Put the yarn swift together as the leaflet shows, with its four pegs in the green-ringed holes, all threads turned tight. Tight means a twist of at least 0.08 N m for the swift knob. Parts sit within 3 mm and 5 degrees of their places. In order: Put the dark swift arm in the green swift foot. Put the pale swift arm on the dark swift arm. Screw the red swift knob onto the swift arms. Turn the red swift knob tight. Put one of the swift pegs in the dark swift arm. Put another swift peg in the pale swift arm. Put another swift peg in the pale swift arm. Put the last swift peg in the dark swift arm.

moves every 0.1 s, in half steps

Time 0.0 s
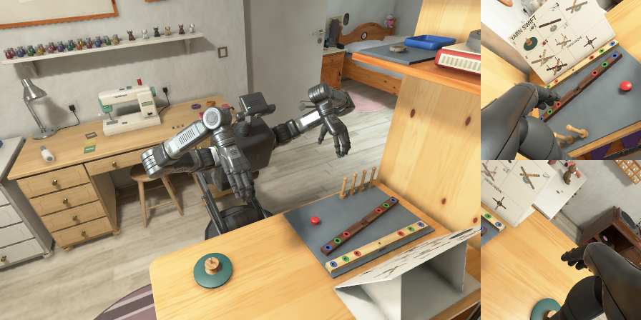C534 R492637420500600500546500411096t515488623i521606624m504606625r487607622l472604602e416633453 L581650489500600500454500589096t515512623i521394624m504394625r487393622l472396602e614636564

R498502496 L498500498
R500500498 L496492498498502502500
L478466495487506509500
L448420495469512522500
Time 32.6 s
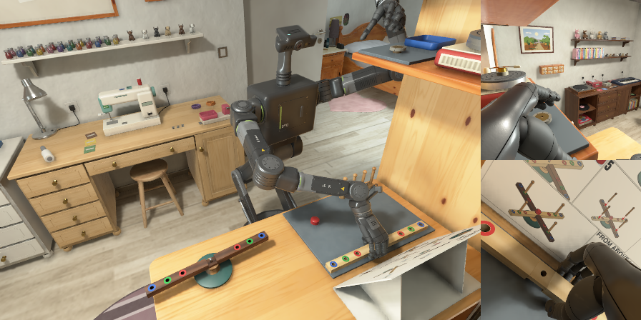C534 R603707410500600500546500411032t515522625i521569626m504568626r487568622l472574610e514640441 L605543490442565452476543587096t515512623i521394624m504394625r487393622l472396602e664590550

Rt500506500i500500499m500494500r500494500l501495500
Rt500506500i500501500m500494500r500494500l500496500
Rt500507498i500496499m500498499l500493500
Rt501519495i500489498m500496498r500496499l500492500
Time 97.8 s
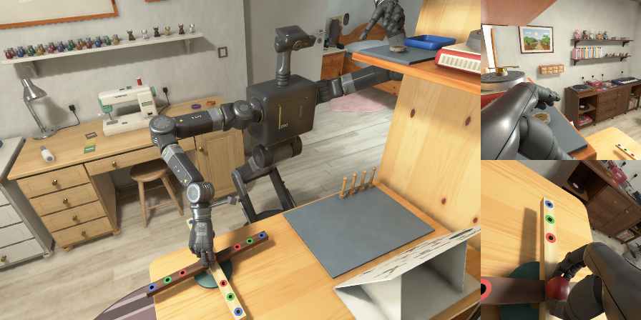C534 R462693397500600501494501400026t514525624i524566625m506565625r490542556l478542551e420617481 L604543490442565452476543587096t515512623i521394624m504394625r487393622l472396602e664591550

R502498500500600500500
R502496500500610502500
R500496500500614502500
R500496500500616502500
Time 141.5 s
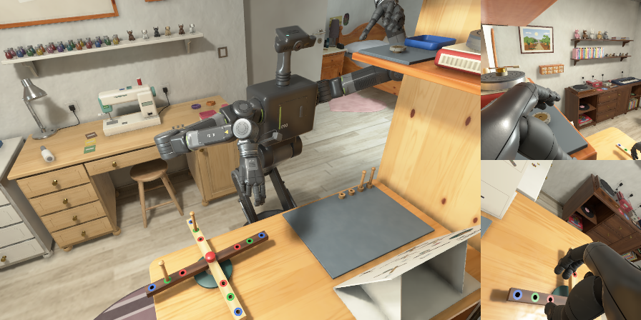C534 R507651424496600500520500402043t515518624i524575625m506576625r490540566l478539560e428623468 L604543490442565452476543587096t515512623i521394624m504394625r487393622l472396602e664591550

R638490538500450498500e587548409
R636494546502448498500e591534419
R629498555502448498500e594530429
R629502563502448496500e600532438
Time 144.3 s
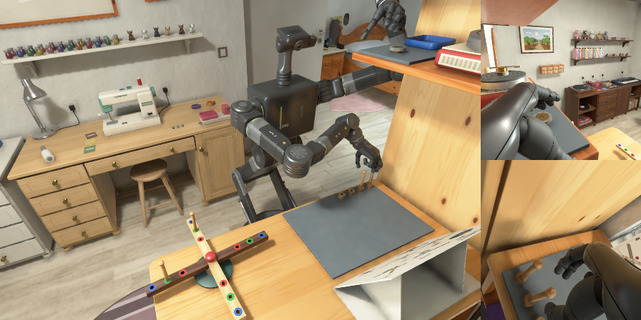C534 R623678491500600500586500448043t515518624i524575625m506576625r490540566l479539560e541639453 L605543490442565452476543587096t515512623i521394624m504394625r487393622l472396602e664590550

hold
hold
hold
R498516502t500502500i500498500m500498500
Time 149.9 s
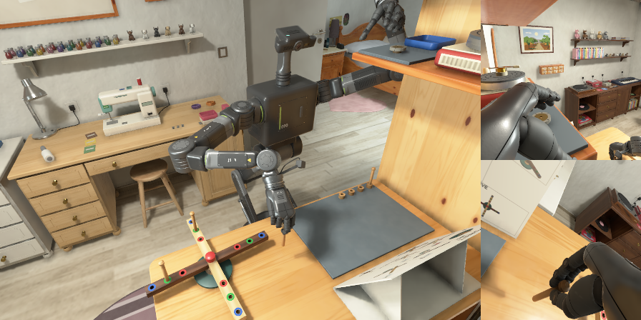C534 R522669402499600499525499403002t515536624i524551625m506556625r490543556l478542551e443627453 L605543490442565452476543587096t515512623i521394624m504394625r487393622l472396602e664591550

R395500406498524500500t499509497e468488526
R395500406498524500500e473490522
R395502406498524500500
R397500406498526500500
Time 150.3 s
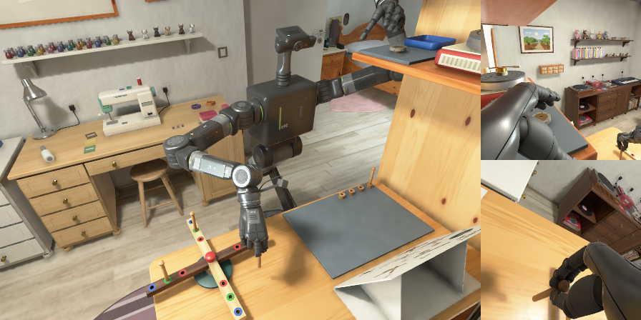C534 R500670383499600499508499400002t515536624i524551625m506556625r490543556l478542551e438625458 L605543490442565452476543587096t515512623i521394624m504394625r487393622l472396602e664591550

R397502408500526502500
R403502412500524502500
R422502429498518502500
R447500451496512500500
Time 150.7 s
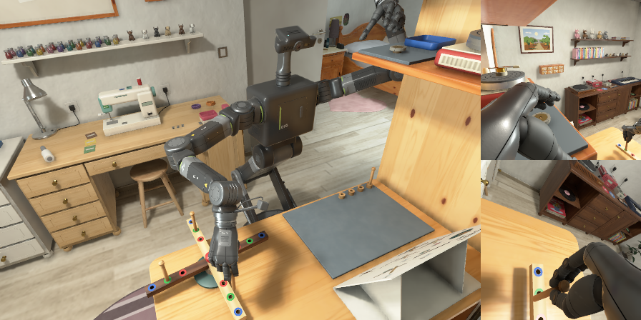C534 R482671366498600500493499400002t515536624i524551625m506556625r490543556l478542551e439626456 L604543490442565452476543587096t515512623i521394624m504394625r487393622l472396602e664591550

R475498475498506500500
hold
R502496502
hold
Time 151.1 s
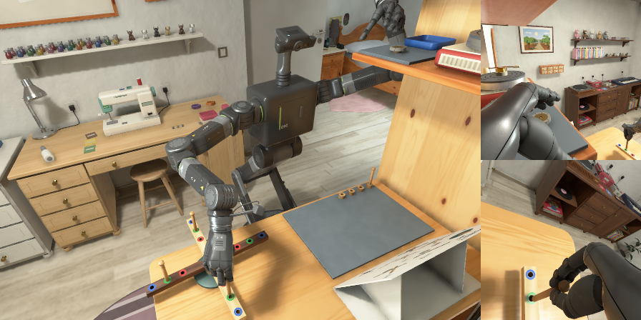C534 R480671364498600499491499400002t515536624i524551625m506556625r490543556l478542551e440626456 L605543490442565452476543587096t515512623i521394624m504394625r487393622l472396602e664591550

hold
R502498502
Rt498509497i499499500m500492496
R506498504
hold
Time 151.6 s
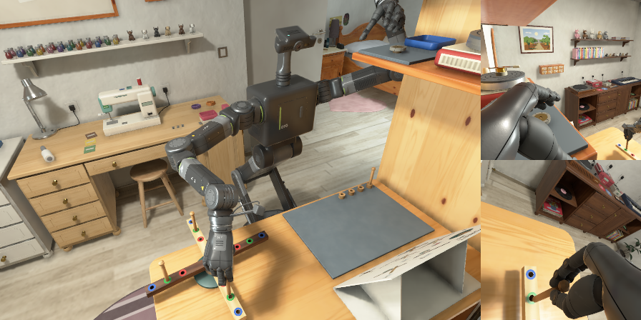C534 R480671364498600499491499400002t515536624i524552625m506556625r490543556l478542551e440626456 L604543490442565452476543587096t515512623i521394624m504394625r487393622l472396602e664591550

hold
hold
R500498502498500500500
R500500502494500498500
R500504504490502495500
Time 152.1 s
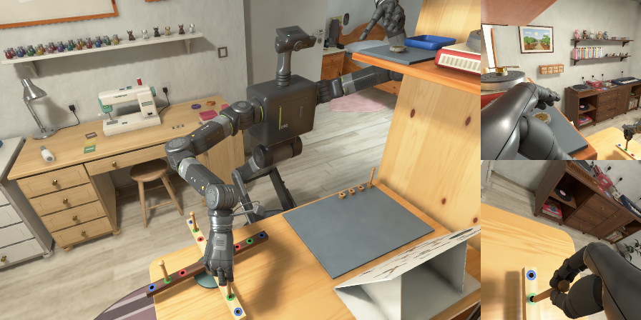C534 R480671364499600498491497400002t515536624i523552625m506556625r490543556l478542551e439626456 L605543490442565452476543587096t515512623i521394624m504394625r487393622l472396602e664591550

R500506504
R502508502
R502508502
R502508502
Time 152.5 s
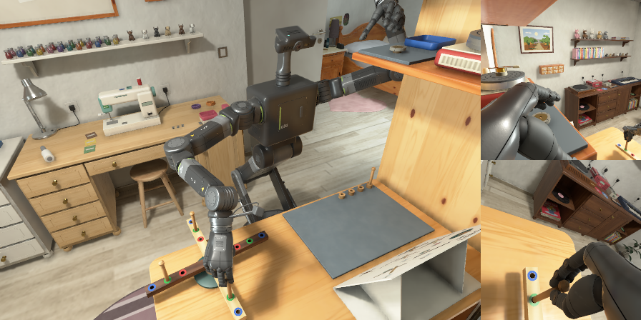C534 R480673364500600495491495401002t515536624i523552625m506556625r490543556l478542551e438627457 L604543490442565452476543587096t515512623i521394624m504394625r487393622l472396602e664591550

R500506502
R500506502
R502508502
R502508502
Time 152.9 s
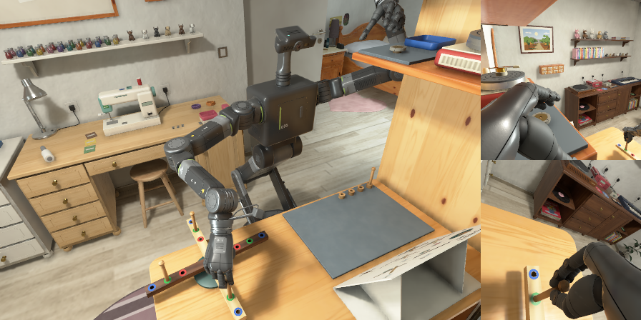C534 R480675364500600494491495401002t515536624i523552625m506556625r490543556l478542551e438627457 L604543490442565452476543587096t515512623i521394624m504394625r487393622l472396602e664591550

R502508502
R500508502t497509497
R502508502
R502506502
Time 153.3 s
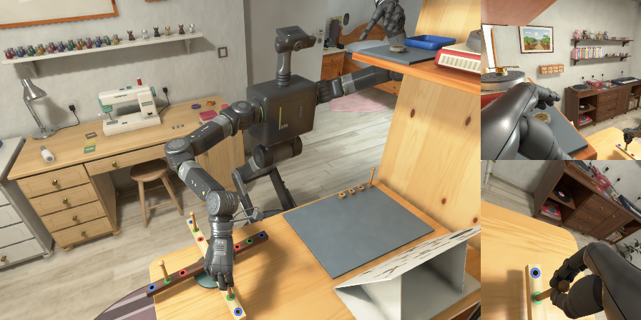C534 R480678364500600495491495401003t514536624i523552625m506556625r490543556l478542551e438628457 L604543490442565452476543587096t515512623i521394624m504394625r487393622l472396602e664591550

R502502502
hold
hold
R502498502500498500500t498507498m500494497
Rt499502499i500499500m500498499
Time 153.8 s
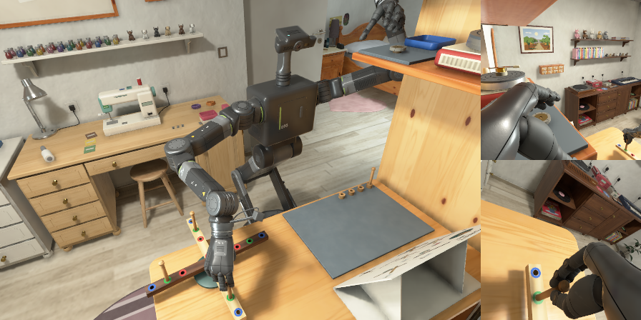C534 R480678364500600495491495401003t514536624i523552625m506556625r490543556l478542551e438628457 L604543490442565452476543587096t515512623i521394624m504394625r487393622l472396602e664591550

Rt500499500i500501500m500501500
Rt500499500i500502500m500501500
Rt500499500i500503500m500502500
Rt500498500i500503500m500502500
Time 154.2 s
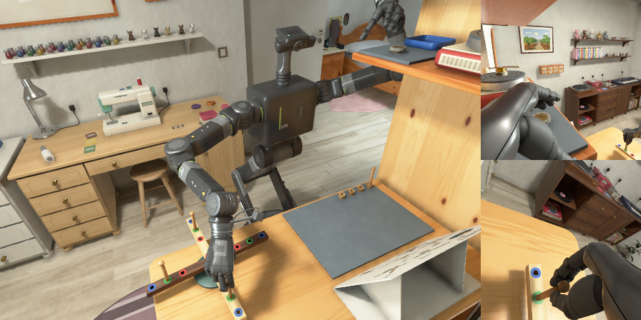C534 R480678364500600495491495401007t514534624i523554625m506558625r490543556l478542551e438628457 L604543490442565452476543587096t515512623i521394624m504394625r487393622l472396602e664591550

Rt500494500i500507500m500506500r500499501l500499501
R500494500t501489500i500515500m500511500r500499502
R500476502t501485500i500519500m500515500r500498506l501498505
R502456502r500499504l501499504e500484498
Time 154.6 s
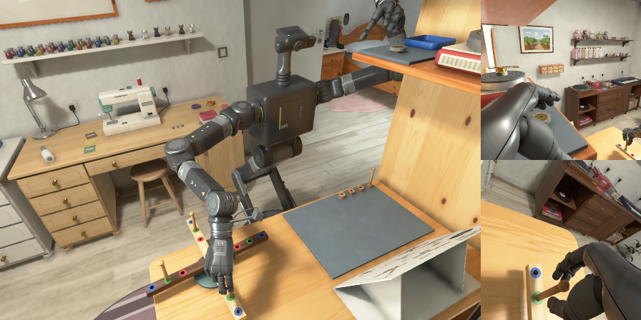C534 R480677364500600495491495401031t515523624i523568625m506569625r490541559l478540553e438628457 L604543490442565452476543587096t515512623i521394624m504394625r487393622l472396602e664591550

R502440502t500495500l501498504
R510436507m500502500r500498503l501499503
R545442523500490500500r500498503
R586452539500480502500r500499503
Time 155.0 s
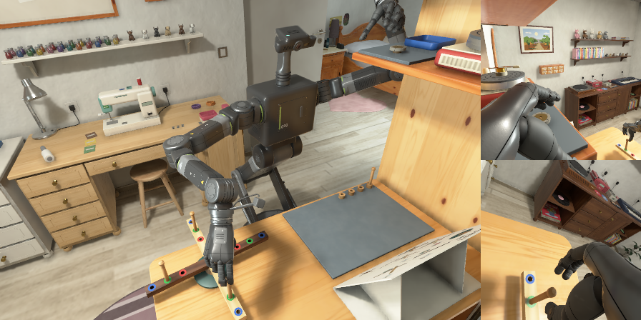C534 R481667365501600494492495401042t515518624i523575625m506575625r490540563l479538557e438624457 L604543490442565452476543587096t515512623i521394624m504394625r487393622l472396602e664591550

R615468555500474502500l500500501
R627480563500472502500
R628486569502470500500r500501501l500501501e527498478
R626490571502470500500r500501501e534496474
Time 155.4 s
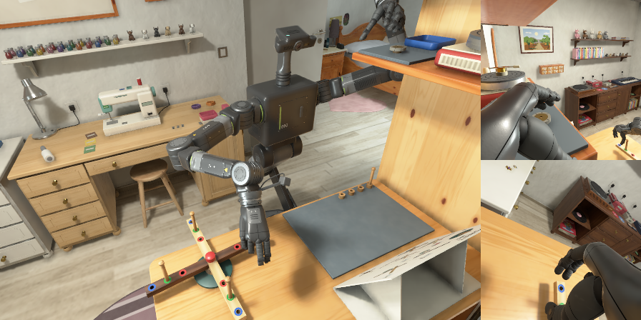C534 R507661378500600494513494401042t515518624i523575625m506575625r490540565l479539559e442624453 L605543490442565452476543587096t515512623i521394624m504394625r487393622l472396602e664591550

R626490573502470500500e538498472
R624494575502470500500e546502469
R624494579502468500500
R622496581502468500500
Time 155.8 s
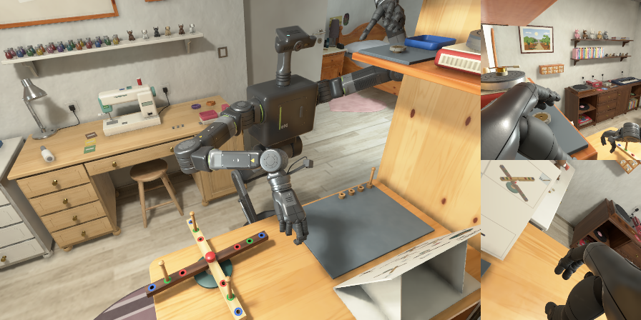C534 R532660392501600496533496406042t515518624i523575625m506575625r490540566l479539559e451625447 L605543490442565452476543587096t515512623i521394624m504394625r487393622l472396602e664591550

R619498583502468500500
R617502585502470500500e570502468
R613504589500470502500e574500470
R613504591500468502500e578502472
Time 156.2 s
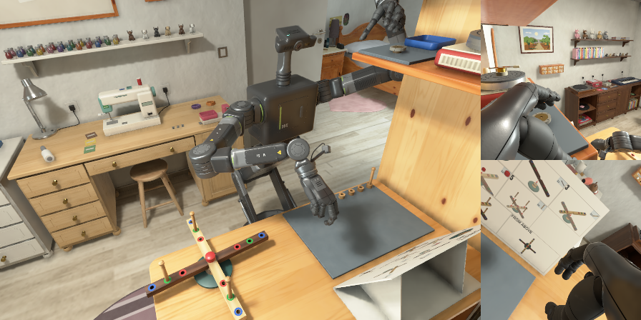C534 R557660409501600496553496415042t515518624i523575625m506576625r490540566l479539559e465625441 L605543490442565452476543587096t515512623i521394624m504394625r487393622l472396602e664590550

R609508592502468500500e581508477
R609508594502470500500e589508479
R605510598502470500500e593508483
R602512600500470500500e597508489
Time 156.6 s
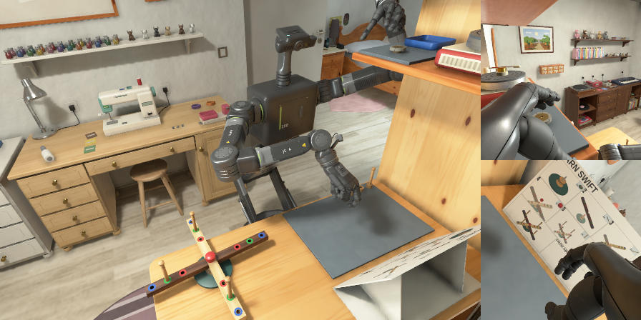C534 R576662426501600497568498427042t515518624i523575625m506575625r490540566l479539559e483627436 L605543490442565452476543587096t515512623i521394624m504394625r487393622l472396602e664591550

R600516602502470500500e596510495
R598516604502470500500e604512504
R596520606502470500500e602512510
R594520608500468500500
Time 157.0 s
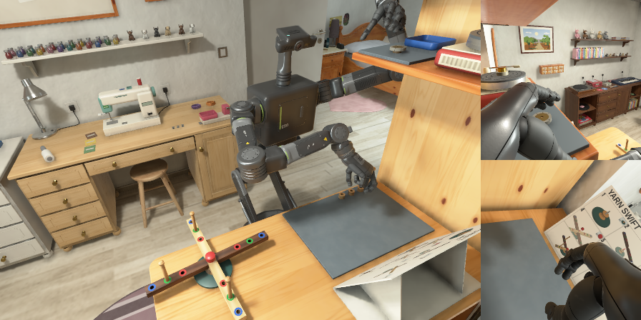C534 R599666449500600499584499445042t515518624i523575625m506576625r490540566l479539559e504629437 L605543490442565452476543587096t515512623i521394624m504394625r487393622l472396602e664590550

R590522607500470500500
R586522609500470498500
R584526611502470498500e598514538
R582528615502470500500
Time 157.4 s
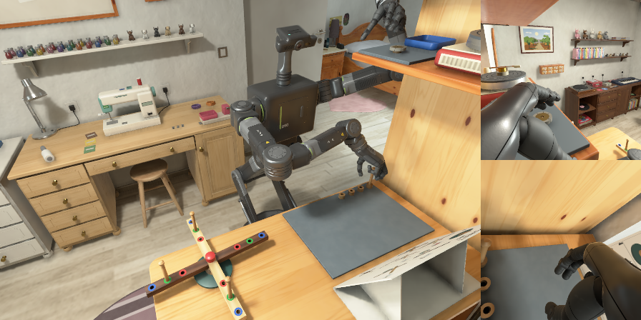C534 R618671471500600499593500464042t515518624i523575625m506576625r490540566l479539559e525632443 L605543490442565452476543587096t515512623i521394624m504394625r487393622l472396602e664591550

R578526611500472500500
R572526606500474498500e583492549
R557522587500478498500e570482544
R539516560500484498500e546490533
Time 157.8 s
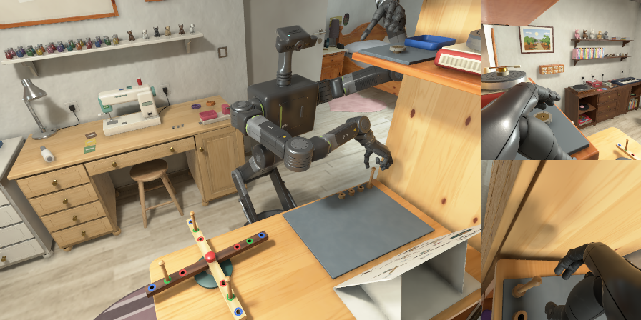C534 R633677492499600499598500482042t515518624i523575625m506576625r490540566l479539559e542631453 L605543490442565452476543587096t515512623i521394624m504394625r487393622l472396602e664590550

R518508533
hold
R498496500502500500500
hold
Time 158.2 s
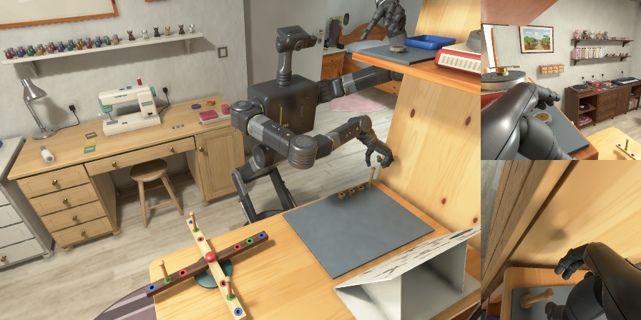C534 R636678496500600500599500485042t515518624i523575625m506576625r490540566l479539559e545631455 L605543490442565452476543587096t515512623i521394624m504394625r487393622l472396602e664590550

R498498500500500500500
R494508504t500504500i500496500m500495500
R490524507
R488538507t500504500i500496500m500495500
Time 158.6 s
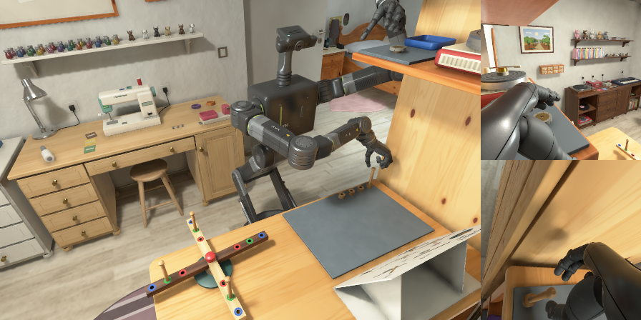C534 R635681497500600500599500486036t515521624i523572625m506572625r490540566l479539559e545632455 L605543490442565452476543587096t515512623i521394624m504394625r487393622l472396602e664590550

R492542504t500503500i500496500m500495500
R496532500500500498500t500503500i500496500m500495500
R498516500t500503500i500496500m500495500
Rt500503500i500496500m500495500
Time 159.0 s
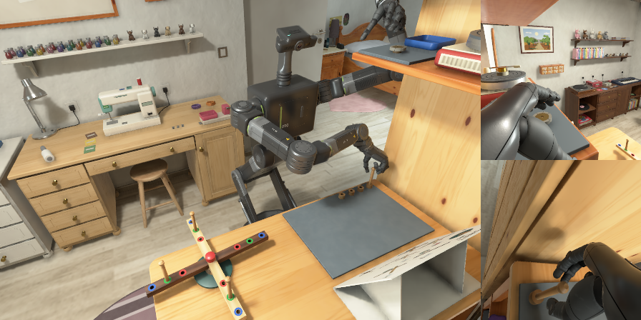C534 R635687497500600500599500486027t515525624i523567625m506566625r490540566l479539559e544637455 L605543490442565452476543587096t515512623i521394624m504394625r487393622l472396602e664590550

Rt500504500i500496500m500495500
Ri500496500m500495500
Rt500504500i500496500m500495500
Rt500504500i500496500m500495500
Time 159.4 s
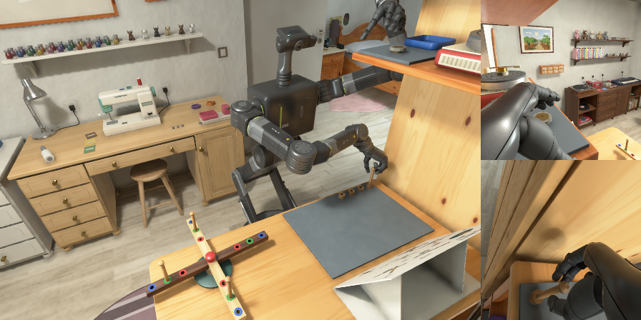C534 R634687497500600500599500486019t515528624i523563625m506560625r490540566l479539559e544637455 L605543490442565452476543587096t515512623i521394624m504394625r487393622l472396602e664590550

Rt500504500i500496500m500495500
Rt500504500i500496500m500495500
Rt500504500i500496500m500495500
Rt500499500i500496500m500499499
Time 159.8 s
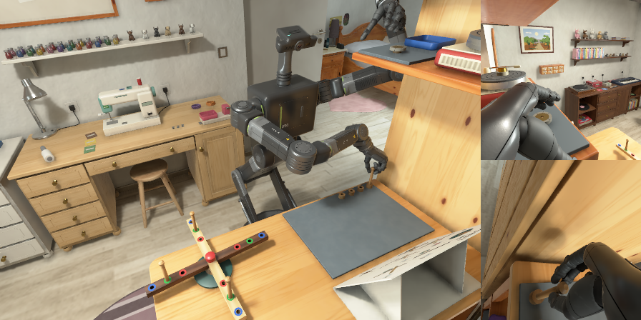C534 R634687497500600500599500486008t516532624i523557625m506554626r490540566l479539559e544637455 L605543490442565452476543587096t515512623i521394624m504394625r487393622l472396602e664590550

Ri500496500m500500499
Ri500495500
Ri500495500
Rt500506499i500499499m500498499
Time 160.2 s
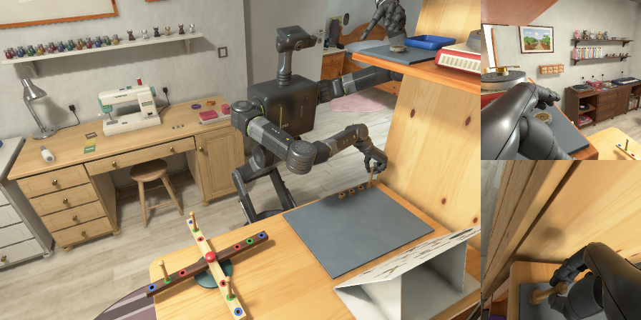C534 R634687497500600500599500486008t515531624i524553626m506554625r490540566l479539559e544637455 L605543490442565452476543587096t515512623i521394624m504394625r487393622l472396602e664590550

Rt500510497i499498498m500496498r500500497l500500498
R498496502t500506499i499500499m500497499
R498492502t500505499i499499499r500500497l501500497
R498482502t500506499i499497499m500496498r500500497
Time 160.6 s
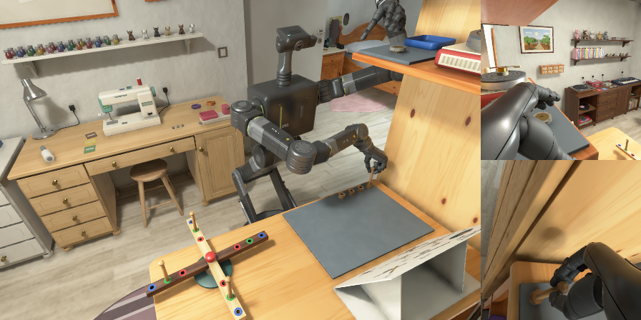C534 R634687497500600500599500486005t515533624i523553625m506554625r490540563l479539558e544637455 L605543490442565452476543587096t515512623i521394624m504394625r487393622l472396602e664590550

R496470500l501501498
R494456500r500500497l500500498
R488446495i500498499m499496498l500500498e498466492
R480446491t500507498r500501497l500500498e493462488
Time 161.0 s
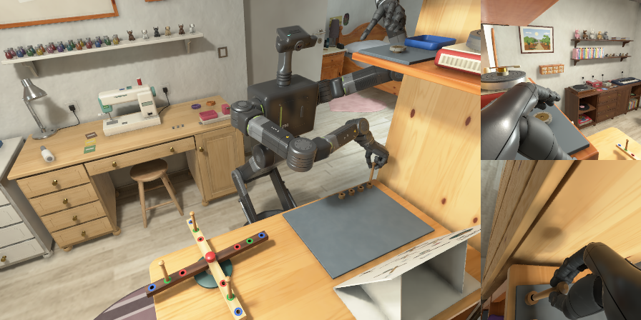C534 R634680497500600500599500486005t515534624i523553625m507554625r490540559l479540554e544632454 L605543490442565452476543587096t515512623i521394624m504394625r487393622l472396602e664590550

R475448487l500501498
R477462489t500508498i499497499m500495498l500501498
Rr499501499
Rm500494498r499501499l500501499
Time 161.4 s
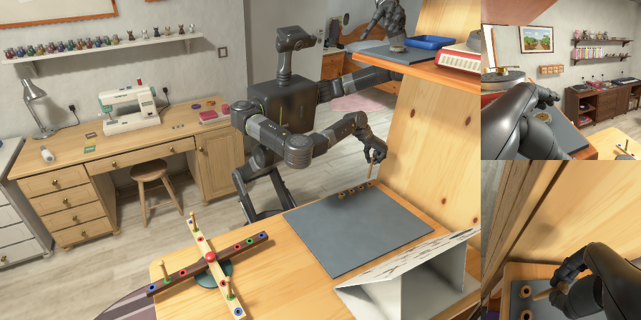C534 R630672494500600500599500486004t515534624i523553625m506554625r490541557l478541552e541628451 L605543490442565452476543587096t515512623i521394624m504394625r487393622l472396602e664590550

Rl500501499
Rt500508497r500501499
Rt500509497
hold
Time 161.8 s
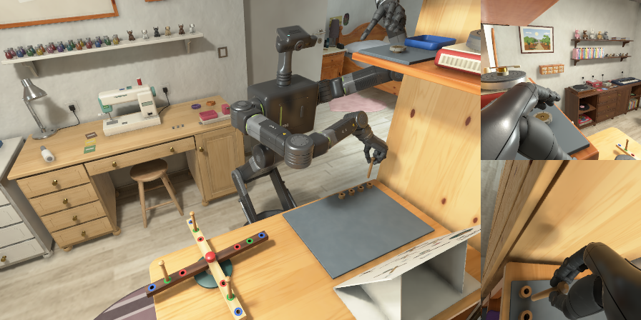C534 R630672494500600500599500486004t516534624i523553625m507553625r490542556l478542551e541628451 L605543490442565452476543587096t515512623i521394624m504394625r487393622l472396602e664590550

R494496500
hold
R494496500
R496498500
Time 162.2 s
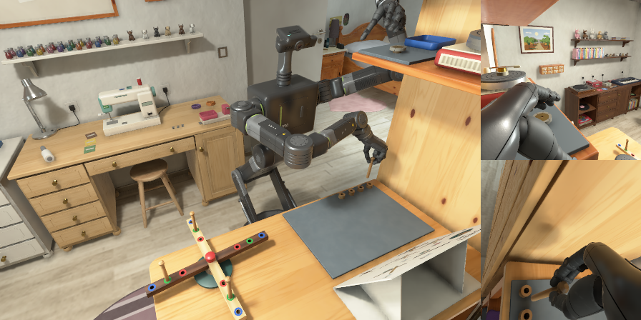C534 R630672494500600500599500486004t516534624i523553625m507553625r490542556l478542551e541628451 L605543490442565452476543587096t515512623i521394624m504394625r487393622l472396602e664590550

hold
hold
R475490479500508500500
R453482453500516500500m499494497
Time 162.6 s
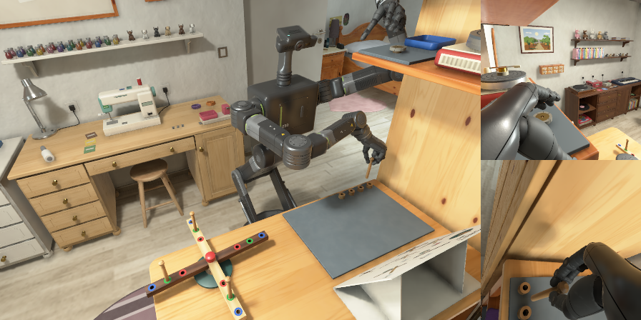C534 R627671492500600500598500482004t516534624i523553625m507553625r490542556l478542551e539628450 L606543490441565452476543587096t515512623i521394624m504394625r487393622l472396602e664590550

R426474426500526500500
R407472413500530500500m499493496
R397472406498534500500t499510497e400480454
R391474406498536502500e396478462
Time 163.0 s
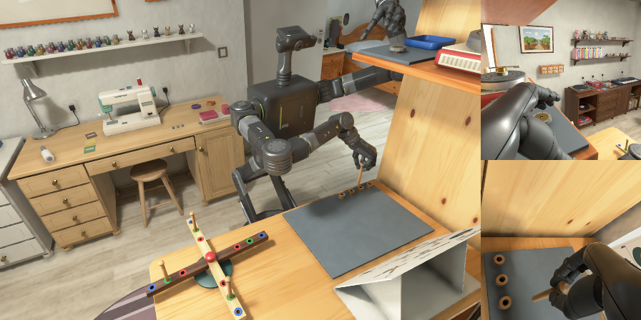C534 R609666474501600499592499462004t515534624i523553625m506553625r490542556l478542551e522626441 L605543490442565452476543587096t515512623i521394624m504394625r487393622l472396602e664590550

R389476410498538502500e390480468
R387478411500538502500e389486478
R385484413500536502500e385490485
R381486415500536502500e378492493
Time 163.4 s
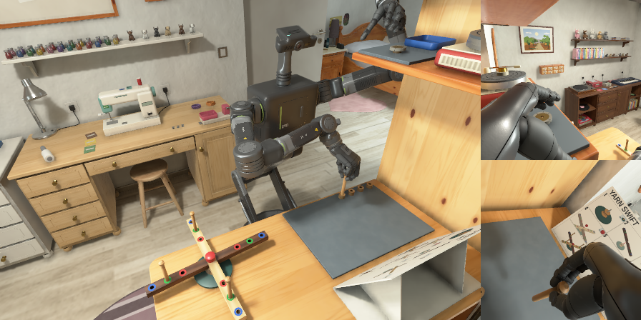C534 R586663456500600499580499440003t515534624i523553625m506553625r490542556l478542551e499623436 L605543490441565452476543587096t515512623i521394624m504394625r487393622l472396602e664591550

R376490419498538502500e380494503
R376492423498538502500e381496513
R376496427498538502500e377498521
R374500431500538502500e378500531
